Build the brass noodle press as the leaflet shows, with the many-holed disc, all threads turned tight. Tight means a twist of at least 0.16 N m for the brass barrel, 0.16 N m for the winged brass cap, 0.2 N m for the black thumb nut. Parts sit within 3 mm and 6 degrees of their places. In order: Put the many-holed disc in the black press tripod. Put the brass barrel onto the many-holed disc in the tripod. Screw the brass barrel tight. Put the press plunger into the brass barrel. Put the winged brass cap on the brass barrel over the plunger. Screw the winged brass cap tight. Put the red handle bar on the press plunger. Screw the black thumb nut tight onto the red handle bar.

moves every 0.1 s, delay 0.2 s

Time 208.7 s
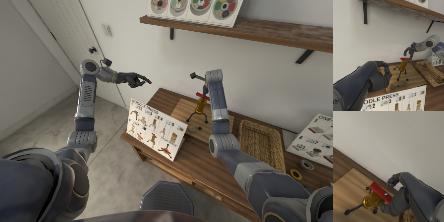C552 R564627384500600500544500590055t515512625i524582625m506582626r490540564l479539559e557610290 L468599362563569466453500412000t533422595i528390622m505460564r490463559l478463555e416609293 E507552

R485501451499481502500r500501501
R489519452500481502500
R493534457500481502500 L501500499
R496543464499480502500
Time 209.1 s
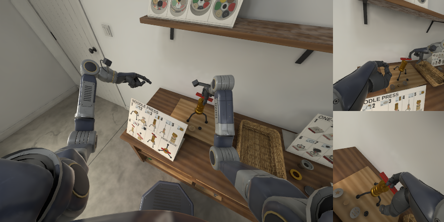C552 R558624366498600501519499598058t515510625i524583625m506583626r490540566l479539559e558619280 L468599362563569466452500412000t533422595i528390622m505460564r490463559l478463555e416609293 E507552

R500548471499480502500
R502550477499481502500
R504552483499481502500
R506554488500481501500
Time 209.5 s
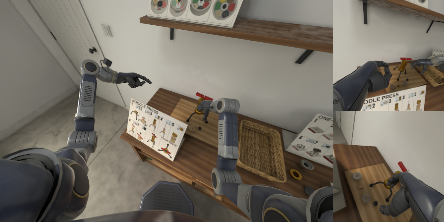C552 R556643352496600500489500599058t515510625i524583625m506583626r490540566l479539559e558629261 L468599362563569466453500412000t533422595i528390622m505460564r490463559l478463555e416609294 E507552

R510554495500481501500
R513553502499481501500
R516547511500482501500
R517539520500483501500
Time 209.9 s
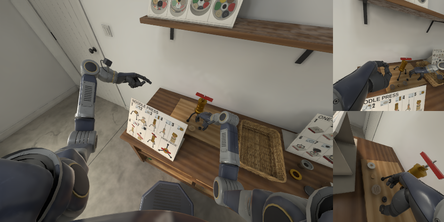C552 R559667348494600497461501592058t515510625i524583625m506583626r490540566l479539559e559632253 L468599362563569466453500412000t533422595i528390622m505460564r490463559l478463555e416609294 E507552

R515527522500486501500
R511514518500490501500
R506506510500494500500
R503501502
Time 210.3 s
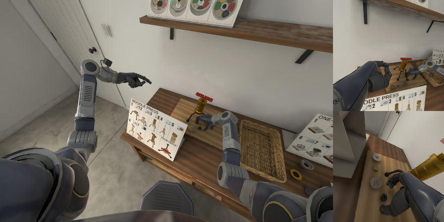C552 R565682356493600494441500580058t515510625i524583625m506583626r490540566l479539559e565627265 L468599362563569466453500412000t533422595i528390622m505460564r490463559l478463555e416609293 E507552

hold
hold
hold
hold
